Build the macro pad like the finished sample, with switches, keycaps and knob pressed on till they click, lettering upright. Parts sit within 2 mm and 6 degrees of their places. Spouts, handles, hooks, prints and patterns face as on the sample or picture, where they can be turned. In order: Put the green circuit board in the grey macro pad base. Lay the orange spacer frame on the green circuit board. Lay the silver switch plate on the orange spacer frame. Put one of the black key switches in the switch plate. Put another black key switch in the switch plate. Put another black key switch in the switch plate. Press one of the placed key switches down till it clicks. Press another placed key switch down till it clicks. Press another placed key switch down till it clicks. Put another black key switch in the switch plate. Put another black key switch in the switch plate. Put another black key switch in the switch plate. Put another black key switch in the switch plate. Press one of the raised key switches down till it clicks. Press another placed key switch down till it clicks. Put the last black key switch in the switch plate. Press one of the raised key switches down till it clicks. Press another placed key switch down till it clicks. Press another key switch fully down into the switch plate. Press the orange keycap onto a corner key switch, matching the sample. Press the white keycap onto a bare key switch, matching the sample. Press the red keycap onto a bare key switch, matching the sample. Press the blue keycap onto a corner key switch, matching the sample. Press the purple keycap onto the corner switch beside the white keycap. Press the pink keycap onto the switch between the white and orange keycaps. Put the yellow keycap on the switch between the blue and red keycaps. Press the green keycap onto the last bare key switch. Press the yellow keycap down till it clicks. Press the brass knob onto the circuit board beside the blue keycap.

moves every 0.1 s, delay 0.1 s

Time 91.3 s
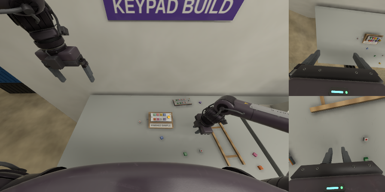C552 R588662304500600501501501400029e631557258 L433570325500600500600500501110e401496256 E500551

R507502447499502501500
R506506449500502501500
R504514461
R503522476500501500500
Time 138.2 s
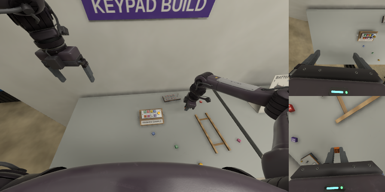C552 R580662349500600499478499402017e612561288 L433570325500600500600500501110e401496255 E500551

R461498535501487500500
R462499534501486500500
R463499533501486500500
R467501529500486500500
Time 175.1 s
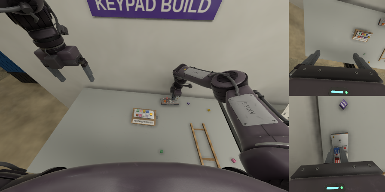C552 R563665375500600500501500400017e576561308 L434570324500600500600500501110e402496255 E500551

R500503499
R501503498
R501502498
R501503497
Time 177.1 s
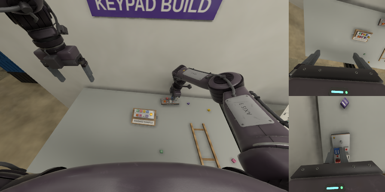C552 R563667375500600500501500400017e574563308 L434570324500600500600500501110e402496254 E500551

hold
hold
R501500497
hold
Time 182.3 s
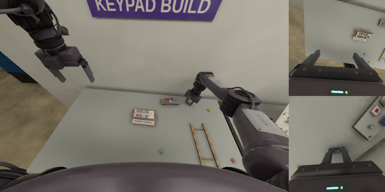C552 R596675368500600500432500573030e590576300 L433570324500600500600500501110e401496255 E500551

R499499497501500500470
hold
hold
hold
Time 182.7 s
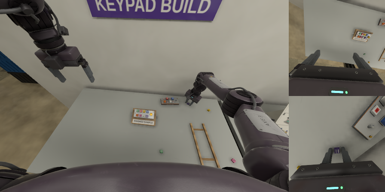C552 R596675368500600500432500573022e591576299 L433570324500600500600500501110e401496255 E500551

hold
hold
R499498498
R500497497
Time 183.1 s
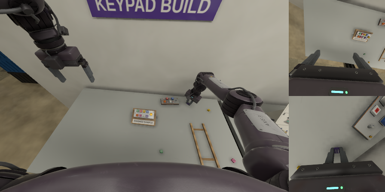C552 R596675368500600500432499573017e591576299 L433570324500600500600500501110e401496255 E500551

R500495497500499500500
R499493497500496500500
R499492497500491500500
R499491497500486500500
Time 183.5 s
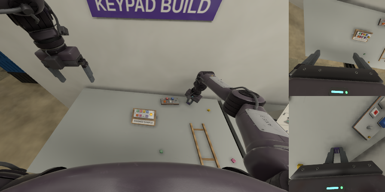C552 R596673368500600500429500570017e592575299 L433570324500600500600500501110e401496255 E500551

R498490497500483500500
R498489498500482500500e501490503
R496488498500482500500
R494487498500482500500
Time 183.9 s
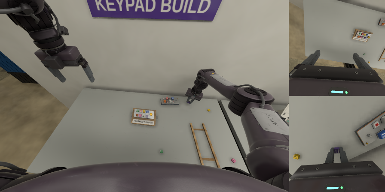C552 R596669368500600500413500549017e595571299 L433570324500600500600500501110e401496255 E500551

R493488497500482500500
R491489498500482500500
R488490498500482500500
R487491498500482500500
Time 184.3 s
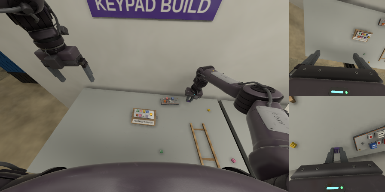C552 R592664368500600500403500523017e597568298 L433570324500600500600500501110e401496255 E500551

R486493498500482500500
R485494498500482500500
R485495499500482500500
R485496499500482500500
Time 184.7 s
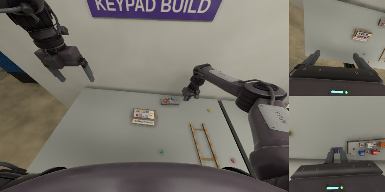C552 R586661367500600500400500495017e597565299 L433570324500600500600500501110e402496255 E500551

R484497498500482500500
R484498498500482500500
R485499499500482500500
R485499499501482500500
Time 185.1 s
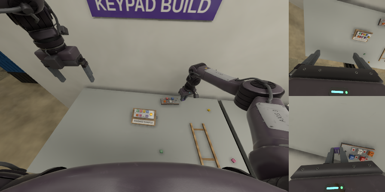C552 R579661367500600500406500467017e596564300 L433570324500600500600500501110e402496255 E500551

R485500498501482500500
R486500498500482500500e489496507
R486500499500482500500
R487499499500482500500
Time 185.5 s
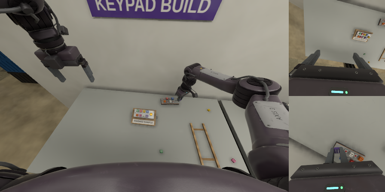C552 R573661367500600500419500442017e593563301 L433570324500600500600500501110e402496255 E500551

R487500498500482500500
R489501499500482500500
R491501499500482500500
R491501499501482500500
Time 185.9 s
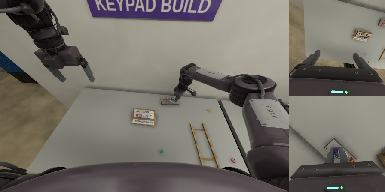C552 R567661367500600500438500422017e591562303 L434570324500600500600500501110e402496255 E500551

R492502498500482500500
R493502498500482500500
R494502499500482500500
R495503499500482500500
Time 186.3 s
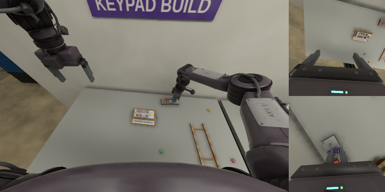C552 R564663367500600500462500407017e588561304 L434570324500600500600500501110e402496255 E500551

R496503499500482500500
R498503498501482500500
R499503498501483500500
R501503498500487500500
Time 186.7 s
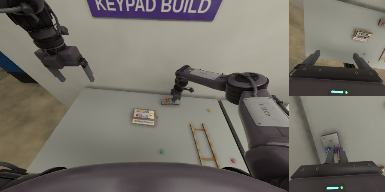C552 R562664367500600500490500401017e587561305 L434570324500600500600500501110e402496255 E500551

R500501499500491500500
hold
R500499498500499500500
hold
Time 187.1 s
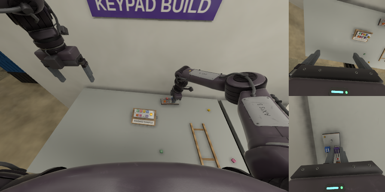C552 R562665367500600500501500400017e586560305 L434570324500600500600500501110e402496255 E500551

hold
R502501498
R502503498
R501503499
R500503499
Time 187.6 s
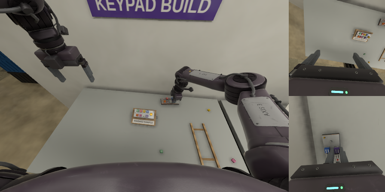C552 R563666367500600500501500400017e586561305 L434570324500600500600500501110e402496255 E500551

R500503498
R500503498
R501505498
R500507498
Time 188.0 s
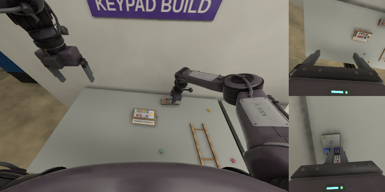C552 R563668368500600500501500400017e585562305 L434570324500600500600500501110e402496255 E500551

R500510498
R500513498e490506503
R501513498
R501511498
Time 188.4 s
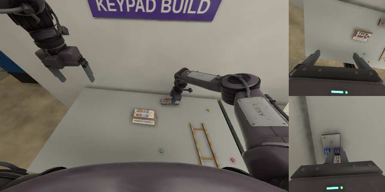C552 R563668369500600501501501400018e584562307 L434570325500600500600500501110e402496257 E500551

R501503498
R501496498
R501495498
hold
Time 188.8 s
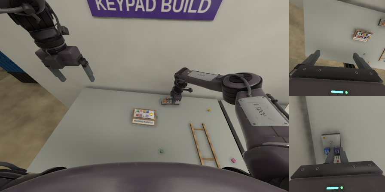C552 R563668367500600500501500400017e584561305 L433570325500600499600500501110e402496255 E500551

R500495497
hold
hold
hold
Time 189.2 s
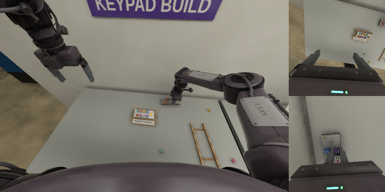C552 R563668367500600500501500400017e585561305 L434570324500600500600500501110e402496254 E500551

R500497499500500501510
R499497499500500501506
R499497498501500500500
hold
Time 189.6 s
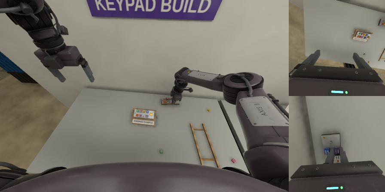C552 R563668367500600499501499400017e584561305 L433570324500600500600500501110e401496254 E500551

hold
hold
R501498499
R501491499
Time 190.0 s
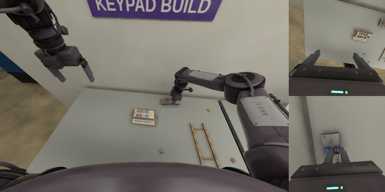C552 R563667368500600500501500400023e585561305 L434570324500600500600500501110e402496255 E500551

R503486495500499500500
R509486486500495500500
R516489476500491500507
R521493469500486500500
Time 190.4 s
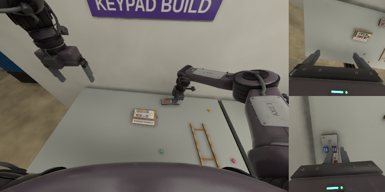C552 R565662364500600500506500400023e590557303 L434570324500600500600500501110e402496255 E500551

R524498465500482500500
R525499464500481500500
R524499464499481500500
R524500464499481500500
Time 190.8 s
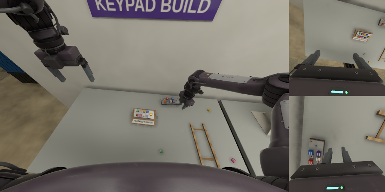C552 R576661349500600501533500406030e605552295 L433570324500600500600500501110e401496255 E500551

R524500464500482500500
R524499464500482500500e526499471
R524499464500481500500e525505468
R524500465500481500500e524506466
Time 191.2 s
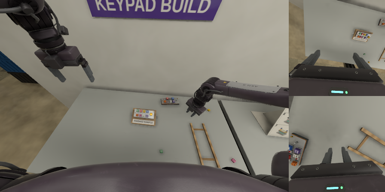C552 R587661334500600500558500419030e618550282 L433570325500600500600500501110e402496255 E500551

R524500464499481500500e521507465
R524499464499481500500
R524499465500482500500
R523499465500482500500
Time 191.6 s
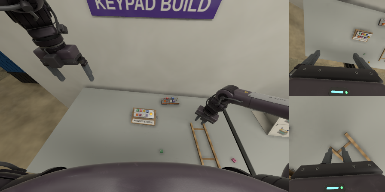C552 R597660318500600500579500439030e628552265 L433569325500600500600500501110e402495255 E500551

R523500464500481500500
R523500464500481500500
R524499465500481500500e505502460
R524499465500481500500e503501461
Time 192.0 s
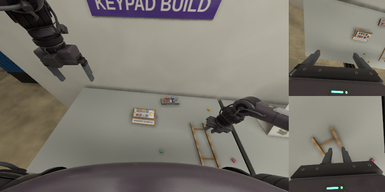C552 R608660303500600500593500464030e633554246 L433569325500600500600500501110e402496255 E500551

R523500464500481500500e501500461
R524500464500481499500e497500461
R524499465500481499500
R523499466500481500500
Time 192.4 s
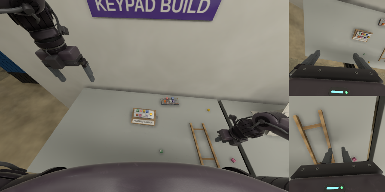C552 R620661288500600500600500493030e633555227 L433570325500600500600500501110e401496256 E500551

R523500465500481500500
R523502464500481500500
R522506466500481500500e491495475
R518513472500481500500e494497485
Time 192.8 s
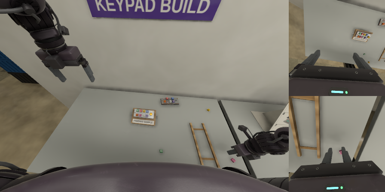C552 R631662273500600500598500522030e630553211 L433570325500600500600500501110e401496256 E500551

R513519479500482500500e499497497
R507521489500486499500e504499507
R502520497500491499500e505502511
R499515500500495500500
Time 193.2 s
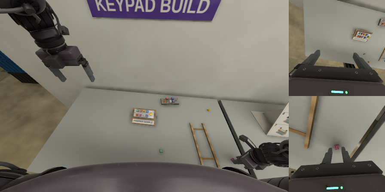C552 R636671266500600500590500544030e629552209 L433570325500600500600500501110e402496257 E500551

R499510499
hold
hold
R498499499
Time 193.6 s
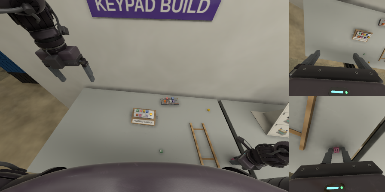C552 R636675266500600500588500547030e630553212 L433570325500600500600500501110e401496256 E500551

hold
hold
R499499500
R498499500500500500470
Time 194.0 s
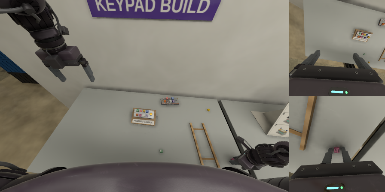C552 R635675266500600500588500547030e630553212 L433570325500600500600500501110e402496256 E500551

hold
hold
hold
hold
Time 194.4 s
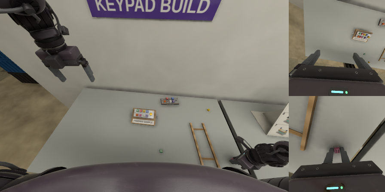C552 R635675266500600500588500547018e630553212 L433570325500600500600500501110e402496256 E500551

hold
R499497499500502500500
R499488500500505500500
R496479503500509500500
